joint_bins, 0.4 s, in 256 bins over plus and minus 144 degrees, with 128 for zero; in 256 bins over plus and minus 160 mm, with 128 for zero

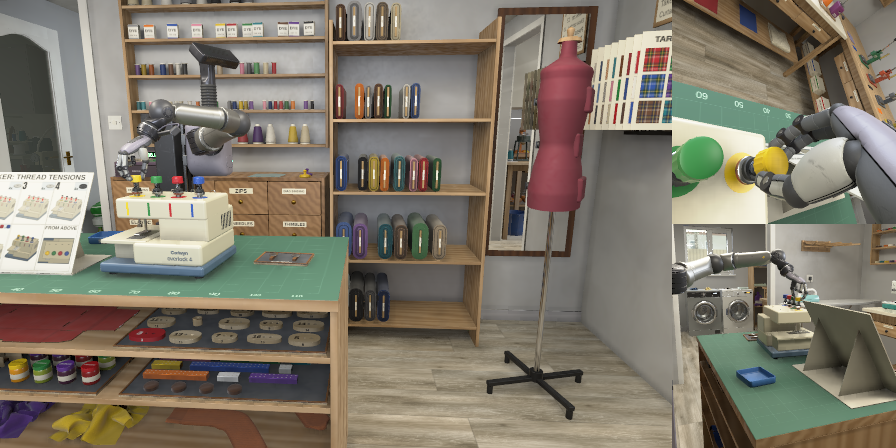R joints 106 37 -104 86 72 -59 9, 74 -685 261, 1 1 -100, -67 -74 -1, 20, tips 13 23 104, 20 56 105, 4 56 105, -8 34 49. Torso joints 791. Base. Camera 723 -1871 388, -8 98 -21, 100 8 0

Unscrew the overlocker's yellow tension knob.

149 132 125 128 141 123 72 14 128 135 125 128 125 127 128 125 126 128 129 127 129 128 128 128
